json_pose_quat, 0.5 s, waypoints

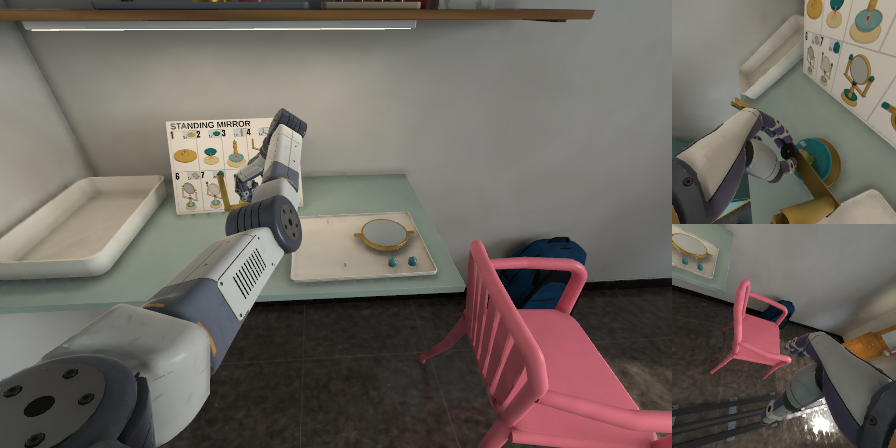R 418 -269 304, 0 0 -100, 99 17 0, 96, tips 15 -12 123, 21 106 124, 4 106 125, -13 107 122, -28 104 102. L 571 649 137, 1 0 -100, 62 -78 0, 22, tips 15 -28 124, 24 -64 126, 6 -65 125, -10 -40 65, -21 -40 59. Base. Head 36 36. Camera 120 51 568, 65 47 -59, 59 -81 0
{"right": {"position": [0.418, -0.269, 0.304], "rotation": [0.001, 0.644, 0.765, 0.001], "gripper": 0.096, "thumb": [0.015, -0.012, 0.123], "index": [0.021, 0.106, 0.124], "middle": [0.004, 0.106, 0.125], "ring": [-0.013, 0.107, 0.122], "little": [-0.028, 0.104, 0.102]}, "left": {"position": [0.571, 0.649, 0.137], "rotation": [0.001, 0.944, 0.329, 0.002], "gripper": 0.022, "thumb": [0.015, -0.028, 0.124], "index": [0.024, -0.064, 0.126], "middle": [0.006, -0.065, 0.125], "ring": [-0.010, -0.040, 0.065], "little": [-0.021, -0.040, 0.059]}, "base": [0.000, 0.000, 0.000], "head": [0.629, 0.632]}

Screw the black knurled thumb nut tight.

{"right": {"position": [0.419, -0.269, 0.304]}, "left": {"position": [0.572, 0.649, 0.137], "rotation": [0.001, 1.000, 0.013, 0.000], "gripper": 0.006, "thumb": [0.016, -0.040, 0.121], "index": [0.023, -0.059, 0.124], "middle": [0.006, -0.060, 0.124], "ring": [-0.010, -0.040, 0.060], "little": [-0.020, -0.041, 0.055]}, "head": [0.627, 0.632]}
